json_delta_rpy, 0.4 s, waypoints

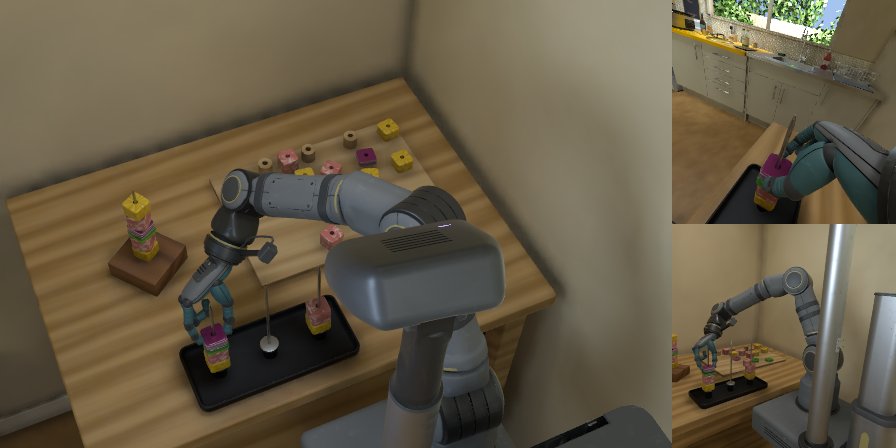R 328 260 118, -50 0 -87, 0 100 0, 18, tips 13 18 105, 12 60 105, 5 37 53. Base. Camera -440 434 1368, 56 -27 -79, -41 -91 2

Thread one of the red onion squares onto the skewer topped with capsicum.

{"arm": {"position": {"x": 2.4, "y": -0.5, "z": -2.5}, "rotation": {"roll": -0.1, "pitch": -0.1, "yaw": 0.0}, "grip": 0.26, "thumb": {"thumb_x": 0.0, "thumb_y": -1.2, "thumb_z": 0.0}, "index": {"index_x": 0.2, "index_y": 2.4, "index_z": -0.1}, "middle": {"middle_x": 0.0, "middle_y": -0.5, "middle_z": 0.7}}, "base": {"forward": -0.1, "left": 0.0, "turn_left": 0.0}}
